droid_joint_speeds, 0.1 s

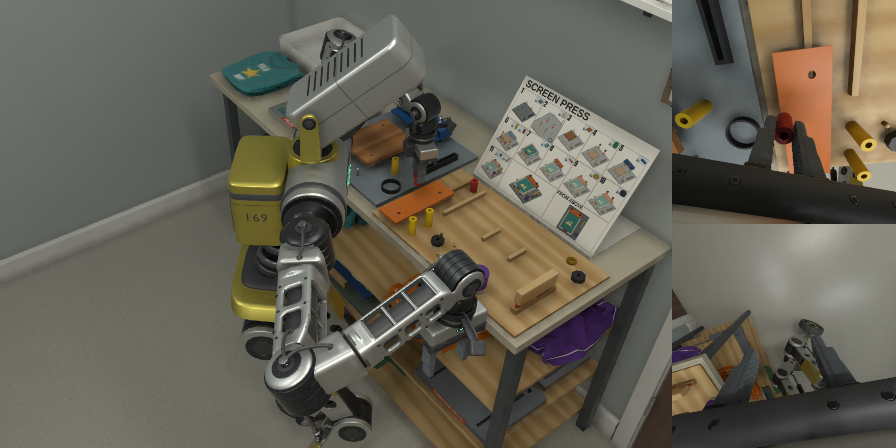R joints 98 90 -74 121 -77 111 90, 299 -389 1056, 0 0 -100, -83 -56 0, 60. L joints 63 93 -77 134 -99 79 -119, 278 345 884, 0 0 -100, 32 -95 0, 19. Torso joints 396. Base. Camera 172 -1168 2051, -6 75 -66, 100 7 -1

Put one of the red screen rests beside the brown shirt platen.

[0.00, 0.00, 0.00, 0.00, 0.00, 0.00, 0.00, 0.46, 0.00, 0.00, 0.00, 0.00, 0.00, 0.00, 0.00, 0.88, 0.000, 0.000, 0.000, 0.27]
